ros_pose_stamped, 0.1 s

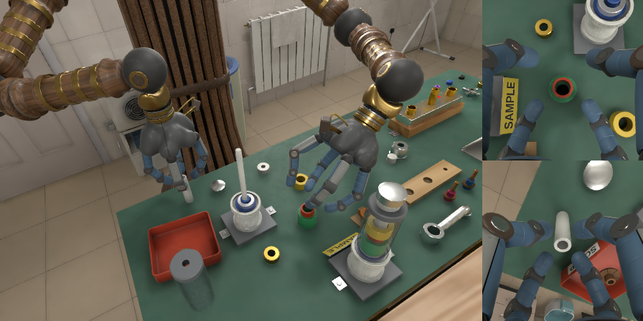R 591 -118 95, 0 0 -100, 100 -7 0, 40, tips 0 -30 179, 30 0 179, 0 30 179, -30 0 179. L 768 149 101, 12 -66 -74, -61 -64 48, 79, tips 0 49 179, 50 0 179, 0 -50 179, -50 0 179. Base. Camera 1146 -83 601, -73 16 -67, 30 95 -10
right_pose: {position: {x: 0.5906, y: -0.1182, z: 0.0953}, orientation: {x: -0.732, y: -0.681, z: -0.001, w: 0.002}}
right_gripper: {position: 0.0403}
right_thumb: {thumb_x: 0.0000, thumb_y: -0.0296, thumb_z: 0.1786}
right_index: {index_x: 0.0301, index_y: -0.0002, index_z: 0.1787}
right_middle: {middle_x: -0.0001, middle_y: 0.0303, middle_z: 0.1787}
right_ring: {ring_x: -0.0304, ring_y: 0.0000, ring_z: 0.1786}
left_pose: {position: {x: 0.7679, y: 0.1489, z: 0.1011}, orientation: {x: 0.889, y: -0.281, z: 0.167, w: 0.321}}
left_gripper: {position: 0.0795}
left_thumb: {thumb_x: 0.0000, thumb_y: 0.0495, thumb_z: 0.1789}
left_index: {index_x: 0.0499, index_y: 0.0003, index_z: 0.1785}
left_middle: {middle_x: 0.0002, middle_y: -0.0496, middle_z: 0.1786}
left_ring: {ring_x: -0.0500, ring_y: 0.0002, ring_z: 0.1788}
base: {forward: 0.0000, left: 0.0000, turn_left: 0.000}

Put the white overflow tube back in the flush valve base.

right_pose: {position: {x: 0.5904, y: -0.1183, z: 0.0856}, orientation: {x: -0.732, y: -0.681, z: -0.002, w: 0.002}}
right_gripper: {position: 0.0404}
right_thumb: {thumb_x: 0.0000, thumb_y: -0.0300, thumb_z: 0.1789}
right_index: {index_x: 0.0291, index_y: -0.0002, index_z: 0.1787}
right_middle: {middle_x: 0.0000, middle_y: 0.0293, middle_z: 0.1787}
right_ring: {ring_x: -0.0294, ring_y: 0.0000, ring_z: 0.1786}
left_pose: {position: {x: 0.7678, y: 0.1488, z: 0.1013}, orientation: {x: 0.889, y: -0.281, z: 0.167, w: 0.321}}
left_gripper: {position: 0.0793}
left_thumb: {thumb_x: 0.0000, thumb_y: 0.0492, thumb_z: 0.1789}
left_index: {index_x: 0.0506, index_y: 0.0003, index_z: 0.1786}
left_middle: {middle_x: -0.0002, middle_y: -0.0494, middle_z: 0.1787}
left_ring: {ring_x: -0.0499, ring_y: 0.0003, ring_z: 0.1789}
